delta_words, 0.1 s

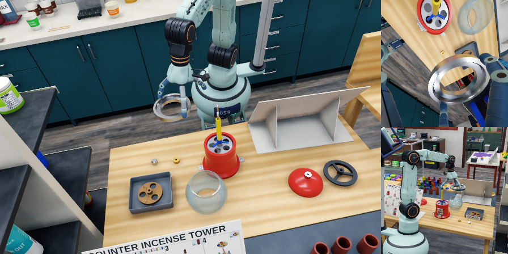R -109 606 745, -14 99 -10, -76 -17 -62, 142, tips 0 -112 126, 72 39 145, -72 39 145. Base. Camera 939, -8 70 71, 99 12 0

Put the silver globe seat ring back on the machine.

R right 48 up 24 near 7t500500500i491498503m509499503 B500500500
